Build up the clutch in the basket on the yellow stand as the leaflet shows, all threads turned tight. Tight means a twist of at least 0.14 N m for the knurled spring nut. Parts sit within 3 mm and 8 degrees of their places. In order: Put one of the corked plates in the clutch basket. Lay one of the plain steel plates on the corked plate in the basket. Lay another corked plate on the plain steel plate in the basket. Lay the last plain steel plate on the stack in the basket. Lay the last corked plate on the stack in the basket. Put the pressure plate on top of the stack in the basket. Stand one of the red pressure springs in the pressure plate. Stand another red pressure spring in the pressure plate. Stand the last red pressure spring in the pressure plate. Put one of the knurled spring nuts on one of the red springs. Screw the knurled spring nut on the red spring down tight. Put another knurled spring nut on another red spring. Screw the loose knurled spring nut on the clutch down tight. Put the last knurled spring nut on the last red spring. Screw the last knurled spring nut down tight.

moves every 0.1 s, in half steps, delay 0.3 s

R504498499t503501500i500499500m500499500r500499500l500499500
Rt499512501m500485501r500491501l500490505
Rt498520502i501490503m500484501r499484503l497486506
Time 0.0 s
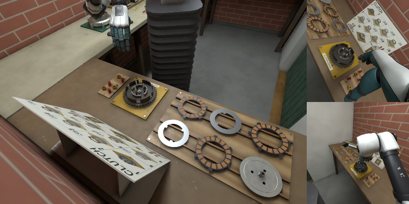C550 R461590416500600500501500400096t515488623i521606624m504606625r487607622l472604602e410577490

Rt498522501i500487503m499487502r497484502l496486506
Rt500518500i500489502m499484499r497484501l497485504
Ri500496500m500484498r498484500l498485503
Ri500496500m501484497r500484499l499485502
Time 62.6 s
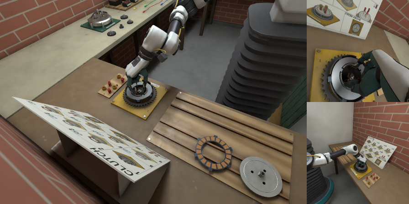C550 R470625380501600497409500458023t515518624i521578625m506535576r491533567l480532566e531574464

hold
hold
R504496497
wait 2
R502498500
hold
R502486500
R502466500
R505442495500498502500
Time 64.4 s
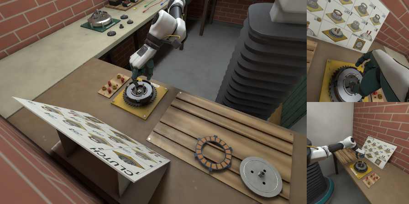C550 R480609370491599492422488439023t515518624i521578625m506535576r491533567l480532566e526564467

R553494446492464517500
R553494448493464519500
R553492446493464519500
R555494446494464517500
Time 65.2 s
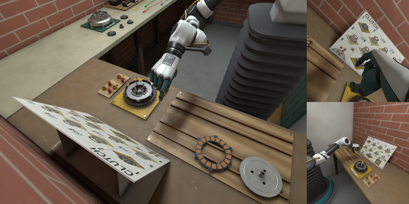C550 R500607348476594474465467412023t515518624i521578625m506535576r491533567l480532566e542589456

R552496442510462503500
R554496440512462500500
R554498442514462498500
R552502442516462498500
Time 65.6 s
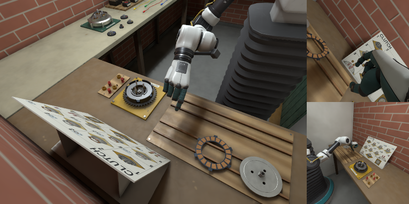C550 R511607336479594472491470405023t515518624i521578625m506535576r491533567l480532566e549596443

R550506442518462496500
R550514442520464495500
R551522444520466495500
R549530445520466495500
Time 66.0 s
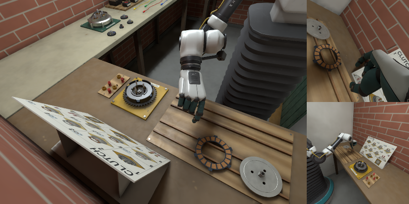C550 R521608325487597478516480403023t515518624i521578625m506535576r491533567l480532566e554597424

R547536447519466493500
R545544449519466493500
R544550451519468493500
R537552460515474494500
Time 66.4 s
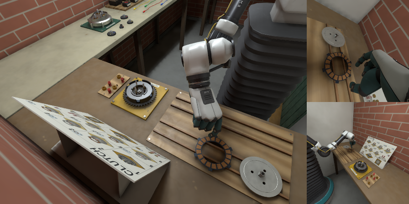C550 R531614314495599489538492408023t515518624i521578625m506535576r491533567l480532566e561592405

R525548476510484497500
R511538492
R504518501
hold
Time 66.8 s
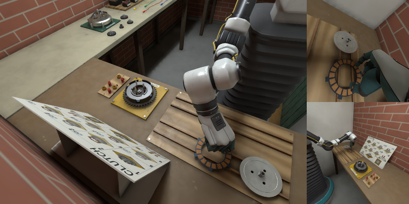C550 R538625306500600500554500416023t515518624i521578625m506535576r491533567l480532566e565585392

hold
hold
R502514500500498500500
R502532498
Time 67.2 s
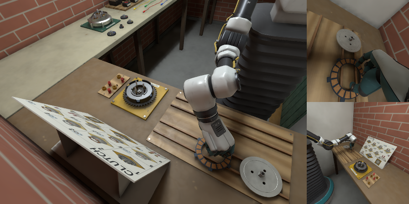C550 R539628306500600500554500416023t515518624i521578625m506535576r491533567l480532566e565585392

R502538498
R502532500
R502516502
hold
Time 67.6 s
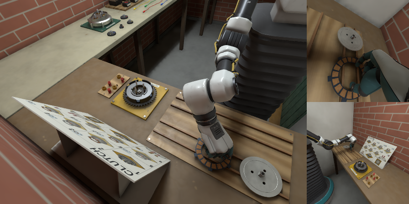C550 R539633306500600500555500417023t515518624i521578625m506535576r491533567l480532566e565585391

hold
hold
hold
hold
hold
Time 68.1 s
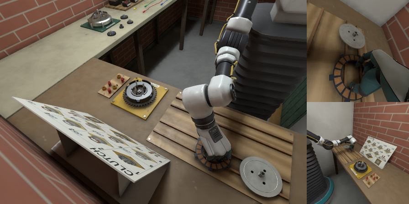C550 R539636306500600500555500417023t515518624i521578625m506535576r491533567l480532566e566585391

hold
Rt500494501i500512500
hold
Rt500494500i500515499
Rt500488500i500516499
R502498502t500481500i500516499
Rt500476500i500516498
Rt501475500i501516498
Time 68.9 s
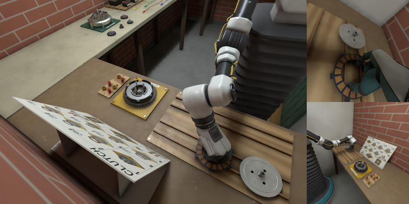C550 R539635306500600500555500417024t515520624i521583625m506535576r491533567l480532566e566585391

Rt500474499i502516499
Rt500473498i503516499
hold
hold
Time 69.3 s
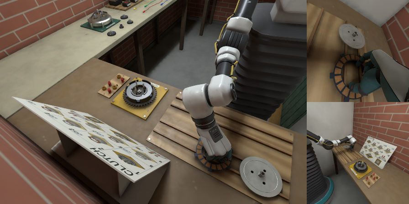C550 R539635306500600500555500417026t517517625i520581625m506535576r491533567l480532566e566585391

hold
hold
R503488504
R503472504
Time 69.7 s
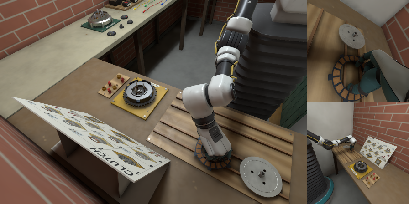C550 R539635306500600500555500417028t517513625i521577625m506535576r491533567l480532566e566585391

R502448502
R499432506500502500500
R483422523500514500500
R466422543500528500500
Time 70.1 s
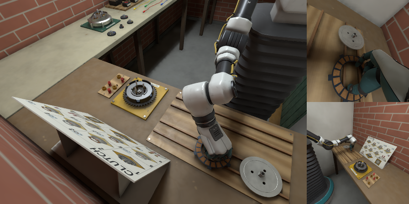C550 R538631306500600500555500417029t517512625i522577625m506535576r491533567l480532566e565585391

R454430557500538500500
R448440562500540500500
R448454562500540500500
R448462562502540500500
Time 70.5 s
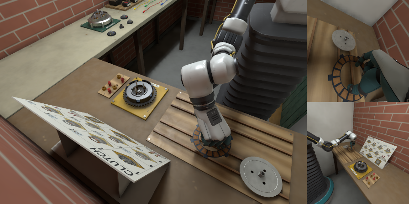C550 R532616313500600500541500409029t517512625i522577625m506535576r491533567l480532566e561589399

R448472562502542500500
R448480562500542500500
R448490562500540500500
R448496562500540500500
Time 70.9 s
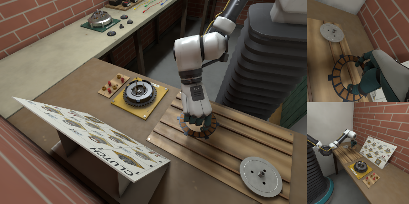C550 R521609325500600500514500401029t517512625i522577625m506535576r491533567l480532566e553591411

R448498562500540500500
R448498562500542500500
R446496562500542500500
R448496562500542500500
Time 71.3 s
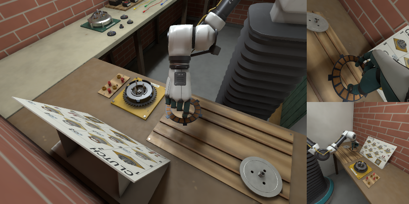C550 R510609337500600500485500401029t517512625i522577625m506535576r491533567l480532566e545591427

R446498562500542502500
R448498562500540502500
R448498560502540500500
R448496560500542500500
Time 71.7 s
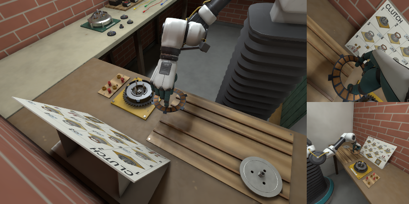C550 R499609349500600500458500409029t517512625i522577625m506535576r491533567l480532566e538587442

R446496560500542500500
R448498562500540500500
R448498562500540500500
R448498560500542500500
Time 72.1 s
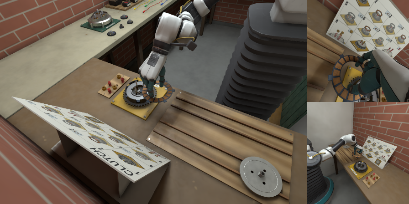C550 R488609361500600500434500425029t517512625i522577625m506535576r491533567l480532566e531578454

R448496558500542500500
R453498553502538500500
R464508543502528500500
R478518529500518500500
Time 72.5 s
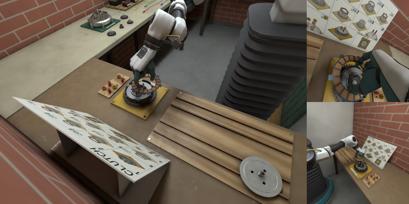C550 R477609374500600500415500447029t517512625i522577625m506535576r491533567l480532566e525564464

R490514514500510500500
hold
hold
R504498499
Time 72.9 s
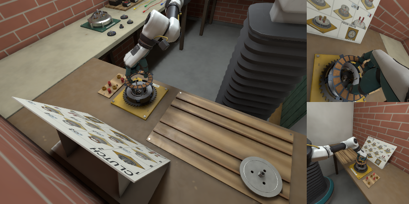C550 R471612380500600500408500460029t517512625i522577625m506535576r491533567l480532566e524560466

hold
R500502500503498504500
R498510498507496505500
R499520496507494505500
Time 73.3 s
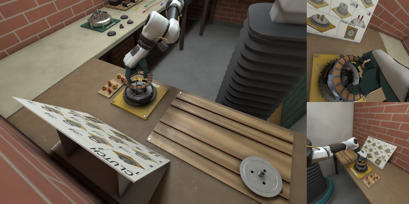C550 R471612380500600500408500460029t517512625i522577625m506535576r491533567l480532566e524561466

R501526496505496503500
R502528498
R502528500
R502528500
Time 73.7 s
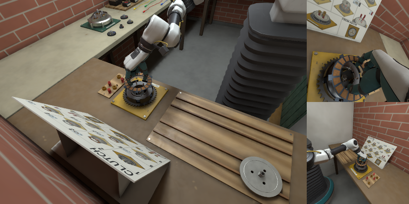C550 R470616380497600504410499457029t517512625i522577625m506535576r491533567l480532566e528570463

R502526500
R502518500
R502508500
hold
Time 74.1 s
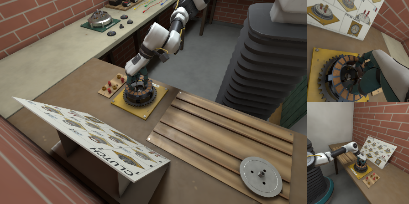C550 R470623380497600504410499457029t517512625i522577625m506535576r491533567l480532566e532576461

hold
hold
Rt497504499i500501500
Rt496506499i500501500
Rt495505499i500499500
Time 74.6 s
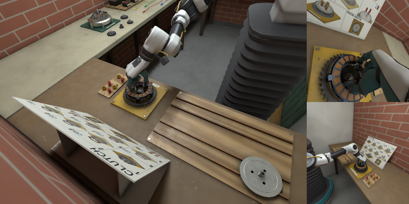C550 R470624380497600504410499457029t517512625i522577625m506535576r491533567l480532566e533578460

Rt498503499i500499500
Rt501500500
Ri499500500
hold
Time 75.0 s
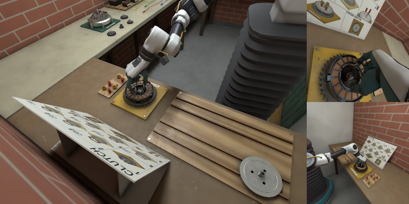C550 R470624380497600504410499457023t513518624i522577625m506535576r491533567l480532566e533577460

Rt501500500
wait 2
R502482500
R502464500
R502440498
R504430499
R502430500
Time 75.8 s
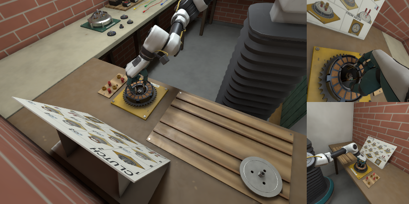C550 R470621380497600504410499457024t515517624i521577625m506535576r491533567l480532566e531575461

R502444500
R502466500
hold
hold
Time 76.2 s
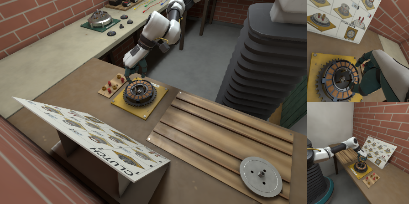C550 R470609380497600504409499458024t515517624i521577625m506535576r491533567l480532566e524562465

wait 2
Ri500501500
Rt500497501i499505501
Rt500488502i498514502m500503500r500501500l501501499
Rt500478500i496521500m500505500r500503499l501501500
Rt500476498i495520498m501505501r500504501l500504496
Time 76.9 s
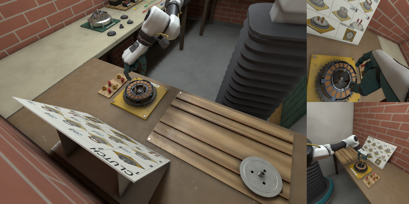C550 R470608380497600504410499457024t515517624i521578625m506535576r491533567l480532566e523559465

Rt501482497i497514497m501505500r499505500l499505494
Ri498507498m500504499r499504500l499504496
Rm500503498
Rl500501500
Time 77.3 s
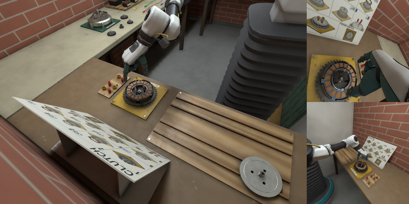C550 R470608380497600504410499457062t515493625i516601625m506540576r491536567l480535564e523559465

R504496497t500505501i500494501r500501500l500501499
R514496486498494502500t500511501i500489501
R527494474495488507500t500515501i500487501
R546494455492480513500t500513500i500486500
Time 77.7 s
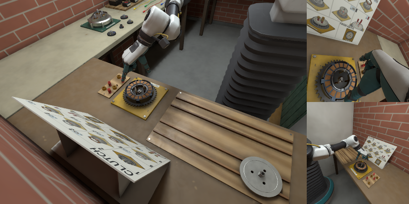C550 R470608380497600504410499457070t516489623i515604624m506543574r490540566l479538561e523559465

R558494441490476518500t499512500i500486500
R569494432488472518500t499513500i500487500
R573494427486468518500t500513500i500487500
R574496423488466516500t500511500i500488500
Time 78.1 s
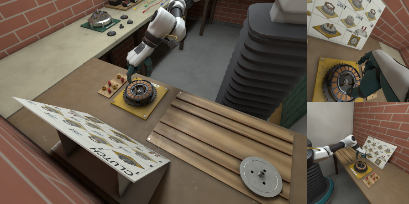C550 R477607372489599498416490447043t515506624i515585625m506543574r490540566l479539560e528569463

R577498418492466513500t500509500i500489500
R577500414499466504500t500509500i500496500
R577502412506464497500t500503500i500496500
R571506417512466488500t500504500
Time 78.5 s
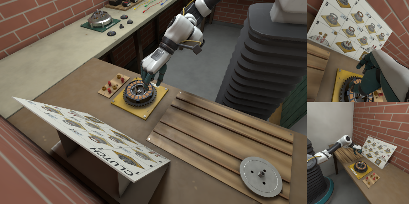C550 R491607357480597488431477431022t515520624i515570625m506543574r490540566l479539560e541588453

R566506422516468486500t500503499i500496499l500500499
R564506424516468484500t501513497i501487497m500500498r500500498l500500498
R561504429516470484500t500504499i500497499m499500500r500500499l500500499
R552504442514476486500t501509498i501492498m500500498r500501498l500501498
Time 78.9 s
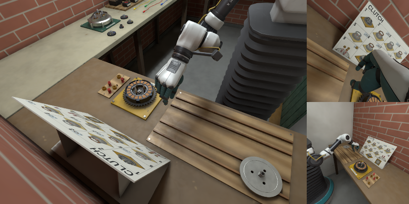C550 R506608340489599491448486416014t515526624i515566625m506543574r490540566l479539560e553598432

R540500456511482490500t500494502i499507502m500500501r500500501l500500501
R523500479505490495500
R509496493502496498500
hold
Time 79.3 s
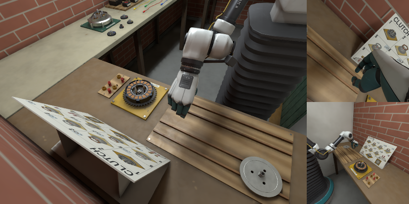C550 R517610328499600499463499407003t516534623i516559624m506543573r490540565l478539558e560596414

Rl501500500
hold
B500500504
B500500515
